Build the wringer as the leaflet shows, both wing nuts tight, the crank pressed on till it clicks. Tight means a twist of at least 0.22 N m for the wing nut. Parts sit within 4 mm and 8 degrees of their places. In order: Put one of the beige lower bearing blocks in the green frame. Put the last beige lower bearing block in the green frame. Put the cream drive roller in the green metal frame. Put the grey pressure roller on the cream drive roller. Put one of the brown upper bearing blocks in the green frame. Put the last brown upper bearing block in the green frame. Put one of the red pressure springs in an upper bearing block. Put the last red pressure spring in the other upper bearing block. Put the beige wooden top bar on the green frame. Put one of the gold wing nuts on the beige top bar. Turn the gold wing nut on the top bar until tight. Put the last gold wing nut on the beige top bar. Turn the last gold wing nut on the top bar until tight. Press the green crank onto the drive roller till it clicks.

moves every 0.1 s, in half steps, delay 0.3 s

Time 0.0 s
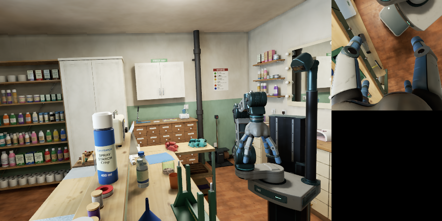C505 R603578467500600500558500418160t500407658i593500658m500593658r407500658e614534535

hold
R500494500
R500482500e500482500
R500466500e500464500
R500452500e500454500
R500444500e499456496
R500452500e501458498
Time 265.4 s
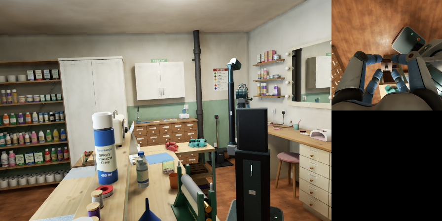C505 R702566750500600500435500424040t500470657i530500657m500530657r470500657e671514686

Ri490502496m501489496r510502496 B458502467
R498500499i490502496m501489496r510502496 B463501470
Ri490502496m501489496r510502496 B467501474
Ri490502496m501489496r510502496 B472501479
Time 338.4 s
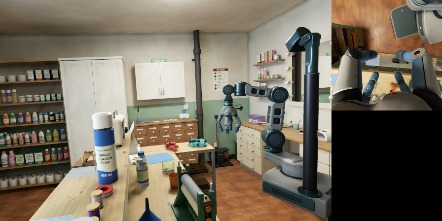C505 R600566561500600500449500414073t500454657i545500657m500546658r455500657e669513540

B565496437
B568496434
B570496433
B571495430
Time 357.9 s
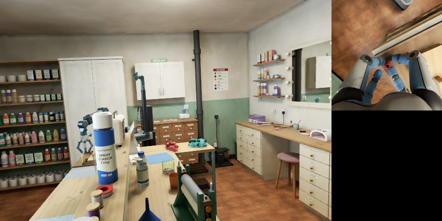C505 R295630698500600499546499411018t500482658i533500656m500519658r467500656e325542761

Ri504500500m500496499r496500500
Ri504500500m500495498r496500500
Rt500502499i505500500m500494497r496500500
Ri505500500r496500500
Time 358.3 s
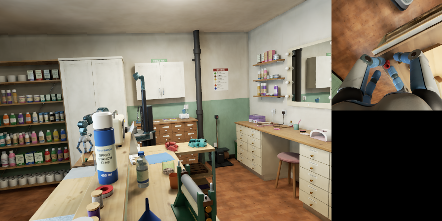C505 R295630698500600499546499411016t500482658i538500657m500516658r462500657e325542761

R500498500t500503498i505500500r496500500
R501494503t500504498i504500500r496500500
R504484506t500505498r496500500
R506470513
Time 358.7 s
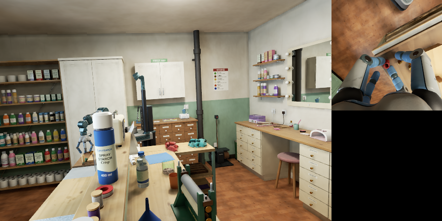C505 R295630698500600499546499411014t500481658i543500657m500514658r458500658e325542761

R515454526
R523442539
R532434557
R537430567
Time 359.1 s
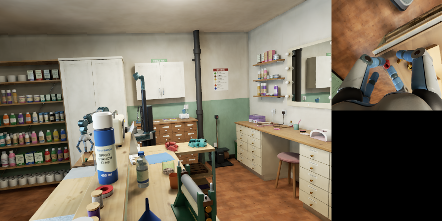C505 R296626700500600499546499411013t500482657i547500657m500515658r454500658e326540762

R539428572
R541428573502502501500
R543428573495502503500
R543428573486500504500
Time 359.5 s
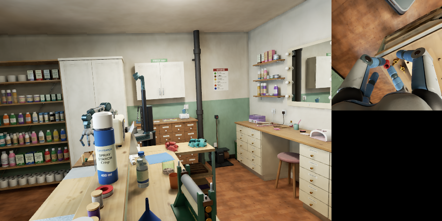C505 R302613710500600499546499411013t500483657i547500657m500515658r453500658e330528775

R542428577481500506500
R542428577479500506500
R542428575482500503500
R543428573491500501500
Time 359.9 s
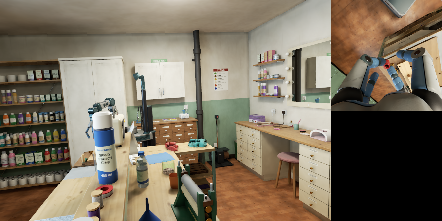C505 R311598725497600493545495411013t500483657i547500657m500515658r453500658e337517796

R542428571506500496500
R540430568520500492500
R535436560526500492500
R532446551526500492500
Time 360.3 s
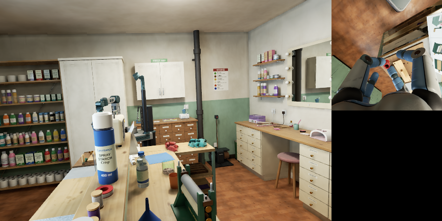C505 R319583741493598481545486412013t500483657i547500657m500515658r453500658e345513822

R523462537519500494500
R513476523512500496500e511502493
R506486513
hold
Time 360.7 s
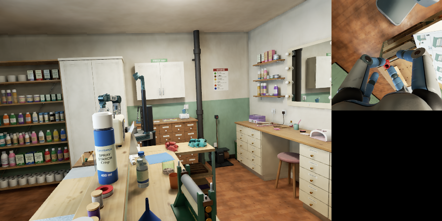C505 R327570754498600494544496411013t500483657i547500657m500515658r453500658e347513827

hold
hold
hold
B498500498
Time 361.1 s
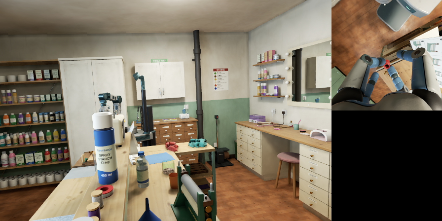C505 R329566758500600499544500410013t500483657i547500657m500515658r453500658e348514827

B493500495
B486500491
B480500487
B475500484
